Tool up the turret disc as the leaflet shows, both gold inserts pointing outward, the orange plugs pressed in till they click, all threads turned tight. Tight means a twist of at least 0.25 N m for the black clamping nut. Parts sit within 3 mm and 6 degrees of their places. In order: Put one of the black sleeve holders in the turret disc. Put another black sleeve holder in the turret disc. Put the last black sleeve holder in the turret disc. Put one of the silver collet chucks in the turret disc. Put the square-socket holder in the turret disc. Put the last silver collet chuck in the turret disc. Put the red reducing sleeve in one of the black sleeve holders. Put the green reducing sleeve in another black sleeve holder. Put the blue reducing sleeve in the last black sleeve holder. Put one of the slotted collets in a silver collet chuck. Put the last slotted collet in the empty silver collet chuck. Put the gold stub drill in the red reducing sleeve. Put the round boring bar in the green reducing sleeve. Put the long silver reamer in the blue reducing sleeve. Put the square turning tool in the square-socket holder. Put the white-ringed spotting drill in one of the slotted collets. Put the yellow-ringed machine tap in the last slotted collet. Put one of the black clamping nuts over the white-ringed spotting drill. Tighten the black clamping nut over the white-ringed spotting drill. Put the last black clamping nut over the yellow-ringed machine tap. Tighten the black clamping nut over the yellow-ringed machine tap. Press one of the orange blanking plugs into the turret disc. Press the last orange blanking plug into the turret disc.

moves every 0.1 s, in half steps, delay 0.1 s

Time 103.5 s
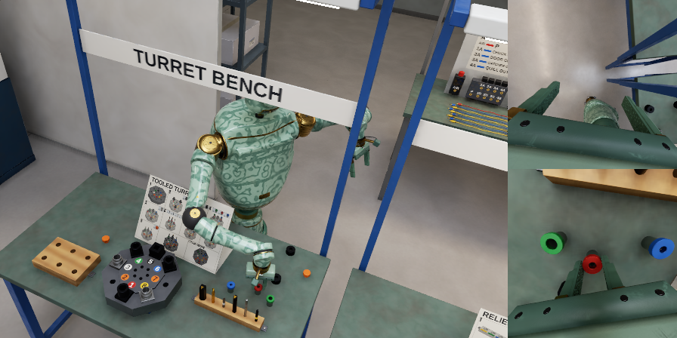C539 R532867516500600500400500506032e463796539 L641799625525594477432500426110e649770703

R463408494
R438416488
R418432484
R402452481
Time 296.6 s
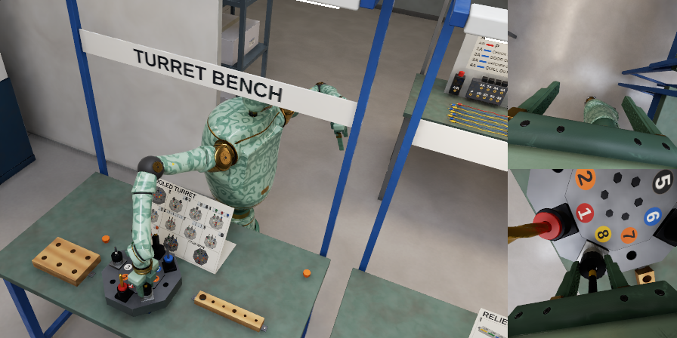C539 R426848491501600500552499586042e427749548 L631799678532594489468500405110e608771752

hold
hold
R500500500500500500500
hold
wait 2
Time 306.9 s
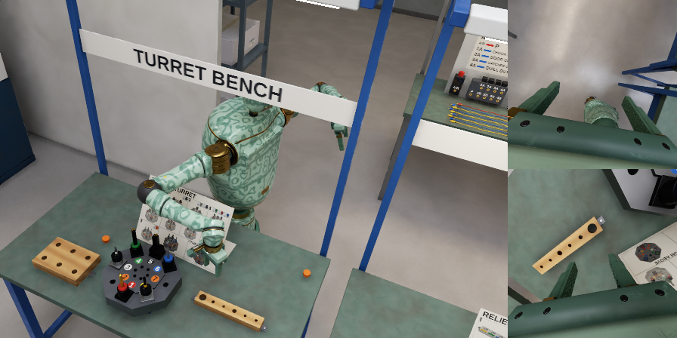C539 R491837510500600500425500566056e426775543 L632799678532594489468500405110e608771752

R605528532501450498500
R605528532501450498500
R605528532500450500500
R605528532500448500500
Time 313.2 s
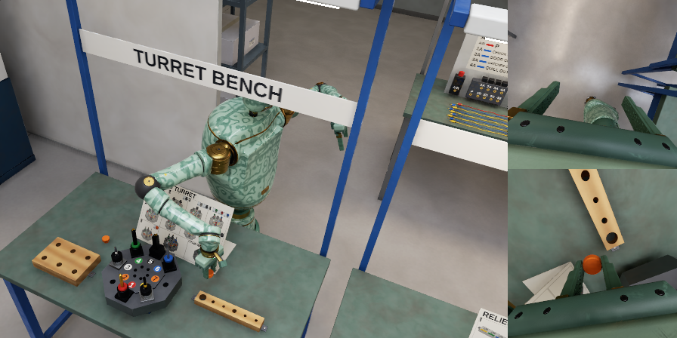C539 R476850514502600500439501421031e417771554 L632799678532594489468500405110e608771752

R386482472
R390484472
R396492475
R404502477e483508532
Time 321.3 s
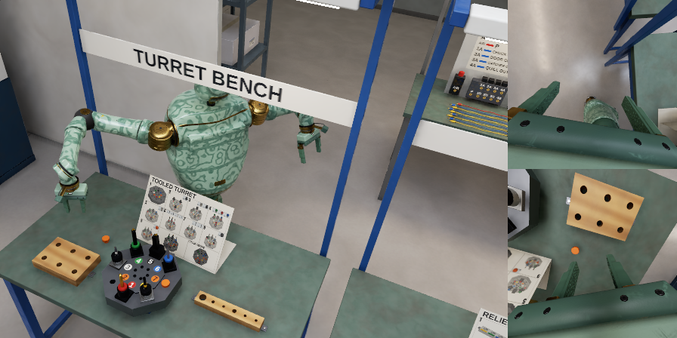C539 R345822563500600500400500490050e342758635 L588799646525594477433500426110e596771723

R524548515500530500500
R531562518500538500500
R531564518498540499500e499508502
R531564518498540499500e497512501
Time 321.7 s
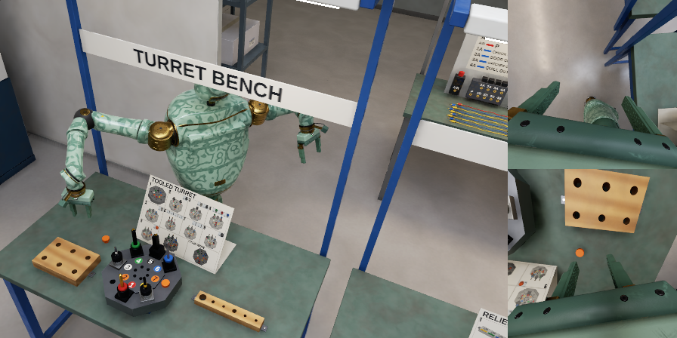C539 R350834566499600500401499515050e342758636 L588799646525594477433500426110e596771723

R533562519498540499500e498512495
R533562519500538500500
R532564521500538500500
R531564518498540499500
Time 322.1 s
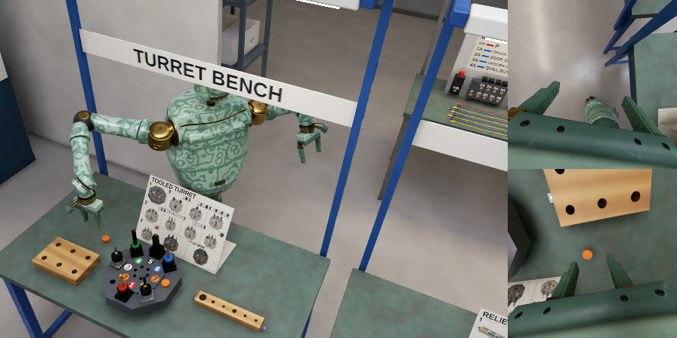C539 R357847570499600500409499542050e342760633 L588799646525594477433500426110e596771723

R529564517498540499500e498516481
R526566516498540499500e498520478
R524566515498536499500e500518470
R517560511500530500500e500518470
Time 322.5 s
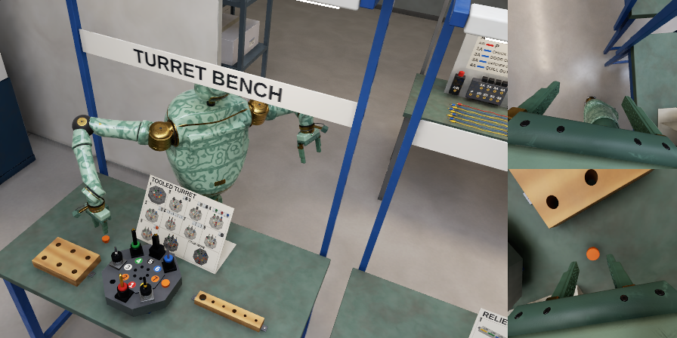C539 R363861573500600500425500566050e341763628 L588799646525594477433500426110e596771723

R510552507500524500500e500518473
R505530503500514500500e499514488
Re499504497
hold
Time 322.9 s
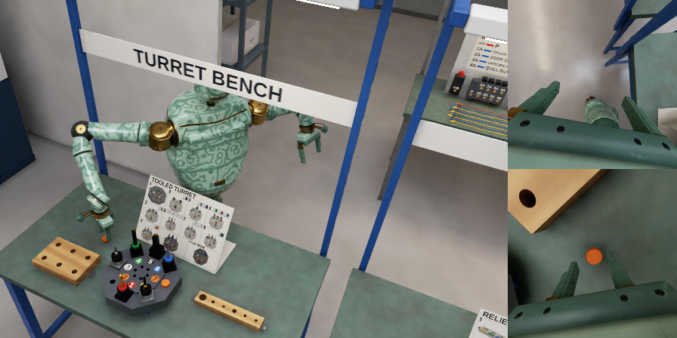C539 R364869574500600500433500574050e341766625 L588799646525594477433500426110e596771723

hold
R496518503498500499500
R494534503
R495538502
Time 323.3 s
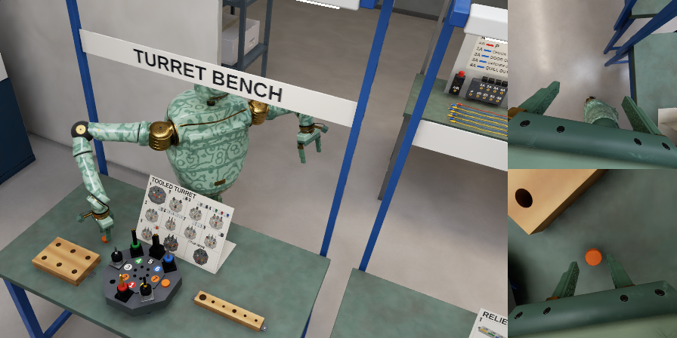C539 R363872575500600500433500575050e341767623 L588799646525594477433500426110e596771723

R497530501501500498500
R500518500
hold
hold
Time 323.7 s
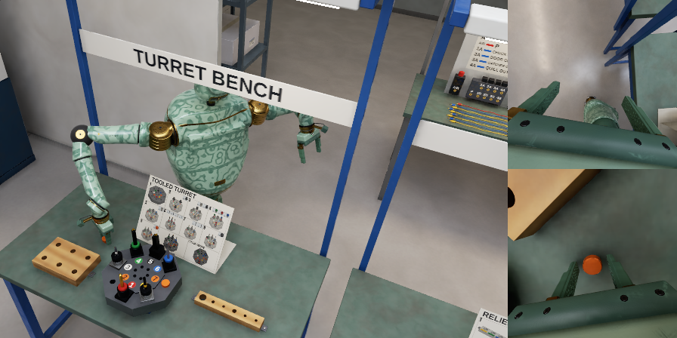C539 R363876574501600500433500575050e342769620 L588799646525594477433500426110e596771723

R499498502
R499498502500500500460
R500498500500500500460
R500500500500500500460
R500500500500500500490
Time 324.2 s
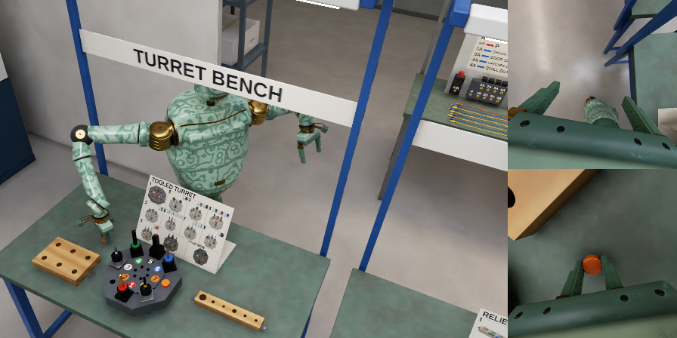C539 R363876574501600500433500575031e342768620 L588799646525594477433500426110e596771723

R500500500500500500490
R500500500500500500490
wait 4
R499472497
R498446490e497488532
R499440463
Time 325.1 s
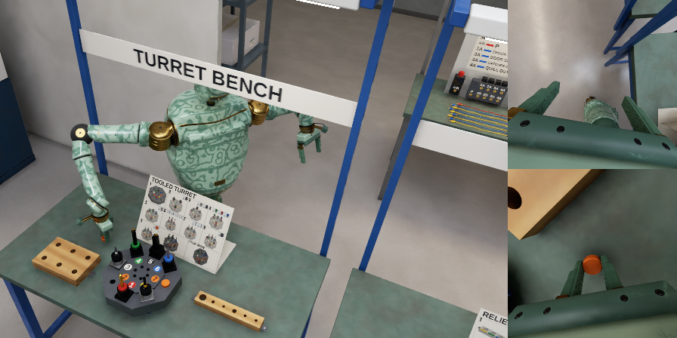C539 R363871574501600500433501575031e341767623 L588799646525594477433500426110e596771723

R502448431
R505458408
R507464400
R510466399499502502500e514516438
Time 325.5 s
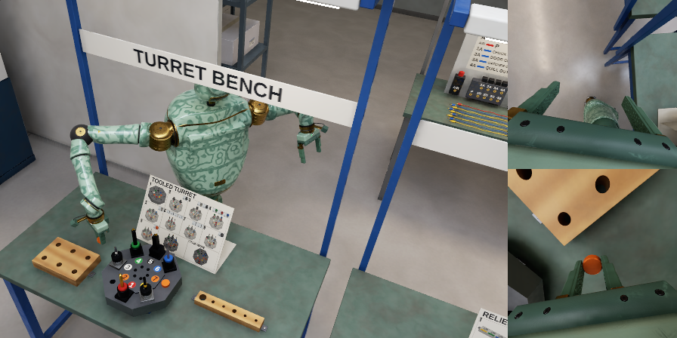C539 R364862557501600501433500575031e343767615 L588799646525594477433500426110e596771723

R510466399e518522435
R510466399
R511466400
R516468400
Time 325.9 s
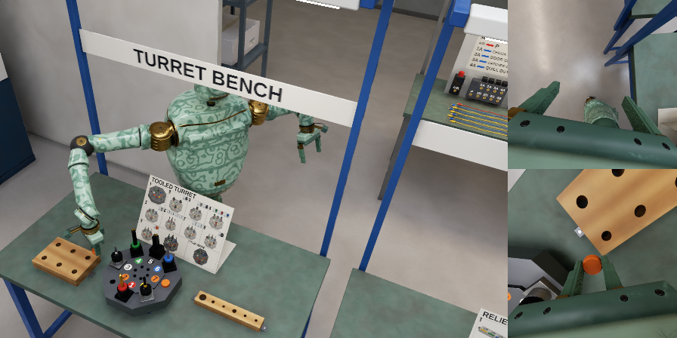C539 R366854536501600500434500575031e347771600 L588799646525594477433500426110e596771723

R521468403
R530466403
R541468408
R562474424
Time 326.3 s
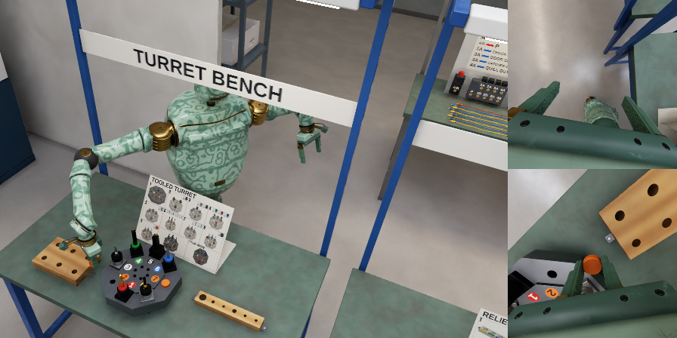C539 R372848516501600500434500575031e357775585 L588799646525594477433500426110e596771723

R578482441
R586494461e546502450
R578510475
R550526486
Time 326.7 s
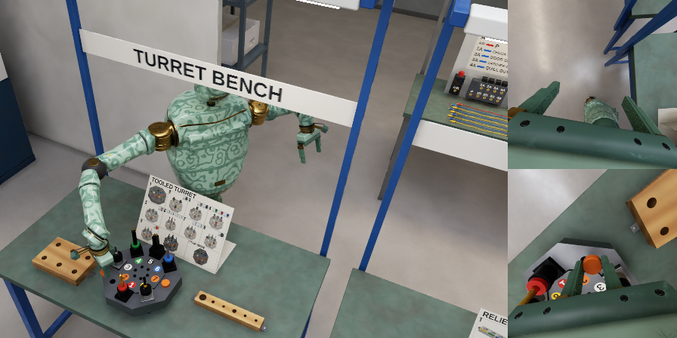C539 R389846506500600500434500575031e367776574 L588799646525594477433500426110e596771723

R521538495
R504528500
hold
hold
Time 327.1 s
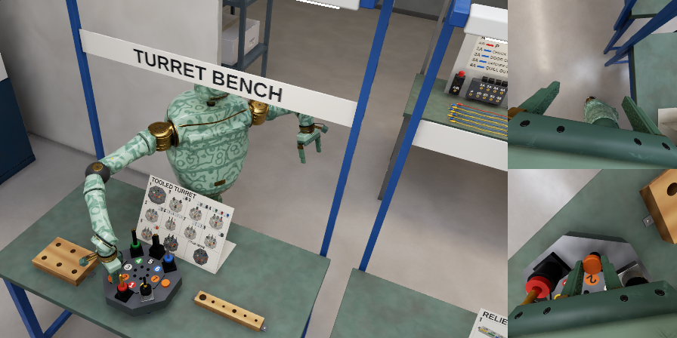C539 R391852505500600500434500575031e369778572 L588799646525594477433500426110e596771723

hold
hold
hold
R496502503
R494504503498500499500
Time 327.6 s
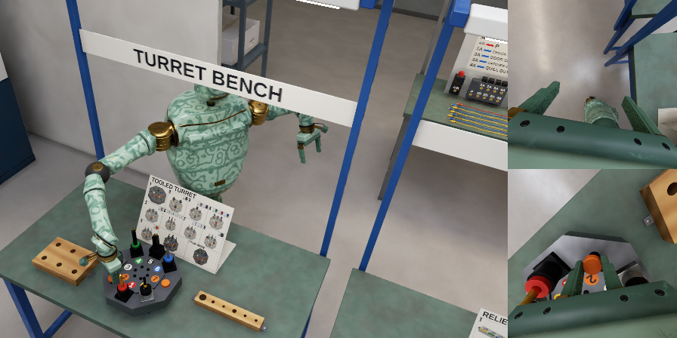C539 R391852506500600500434500575031e369778573 L588799646525594477433500426110e596771723

R494510503
R496512503
R499516502
R500516500
